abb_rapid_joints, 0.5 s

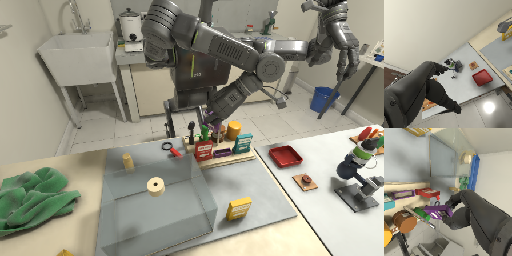R joints 131 4 -122 78 -60 114 -82, 441 -102 193, -63 -17 -76, 50 -83 -24, 11, tips 15 35 124, 24 60 125, 7 60 125, -10 43 56, -22 42 51. L joints 104 54 -47 109 77 -111 46, 466 275 326, 0 0 -100, -100 0 0, 96, tips 15 12 123, 21 -106 124, 4 -106 125, -13 -107 122, -28 -104 102. Torso joints 204. Base. Camera 887 -328 550, -73 25 -64, 31 95 2
T_ROB_R: MoveAbsJ [131.2,4.3,-122.3,77.5,-60.2,113.7,-82.3], vmax, fine, tool0;
T_ROB_R: g_MoveTo 10.8;
T_ROB_R: Set_thumb [15.4,34.5,123.5];
T_ROB_R: Set_index [23.6,60.2,125.0];
T_ROB_R: Set_middle [6.8,60.4,124.7];
T_ROB_R: Set_ring [-9.9,42.7,55.7];
T_ROB_R: Set_little [-21.8,41.6,50.8];
T_ROB_L: MoveAbsJ [103.5,53.7,-47.3,108.6,77.4,-110.8,45.8], vmax, fine, tool0;
T_ROB_L: g_MoveTo 96.0;
T_ROB_L: Set_thumb [15.1,12.0,123.1];
T_ROB_L: Set_index [21.1,-105.7,124.2];
T_ROB_L: Set_middle [4.0,-106.2,125.3];
T_ROB_L: Set_ring [-12.5,-106.9,121.5];
T_ROB_L: Set_little [-28.1,-104.4,102.2];
Set_torso [203.6];
Set_base [0.0,0.0,0.0];

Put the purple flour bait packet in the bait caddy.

T_ROB_R: MoveAbsJ [127.0,-2.0,-116.4,75.6,-78.3,107.7,-106.6], vmax, fine, tool0;
T_ROB_R: g_MoveTo 0.0;
T_ROB_R: Set_thumb [16.8,50.2,118.8];
T_ROB_R: Set_index [22.7,52.5,122.8];
T_ROB_R: Set_middle [5.8,53.1,121.7];
T_ROB_R: Set_ring [-10.1,42.5,55.7];
T_ROB_R: Set_little [-21.4,41.6,50.8];
T_ROB_L: MoveAbsJ [103.6,53.6,-47.3,108.6,77.4,-110.9,45.9], vmax, fine, tool0;
